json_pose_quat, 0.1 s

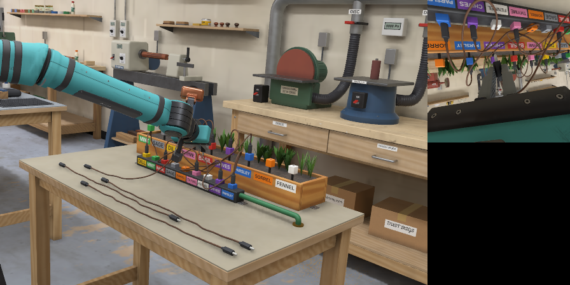R 798 -209 164, 85 19 -50, -27 96 -8, 13. Camera -398 -1068 505, 81 55 -22, 57 -82 6
{"arm": {"position": [0.798, -0.209, 0.164], "rotation": [0.500, -0.138, 0.855, 0.031], "gripper": 0.013}}

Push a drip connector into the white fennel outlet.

{"arm": {"position": [0.824, -0.199, 0.118], "rotation": [0.549, -0.077, 0.831, 0.046], "gripper": 0.000}}
